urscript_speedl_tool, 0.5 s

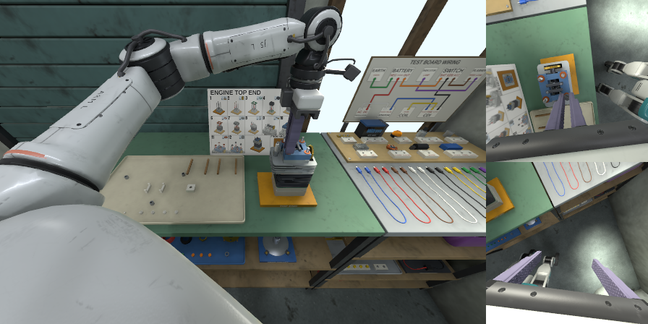R 438 208 25, 0 100 0, 83 0 -56, 128. L 132 276 372, 0 100 0, -2 0 -100, 12. Base. Head 34 42. Camera 506, 0 67 74, 100 0 0

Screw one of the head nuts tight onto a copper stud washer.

speedl(in_tool([0.000, 0.000, 0.000, 0.00, 0.00, 0.00]), a=5) # right
rq_move(0) # right
speedl(in_tool([0.000, 0.000, -0.001, 0.00, 0.00, 2.02]), a=5) # left
rq_move(254) # left
set_base([0.000, 0.000, 0.000])
set_head([0.00, 0.00])
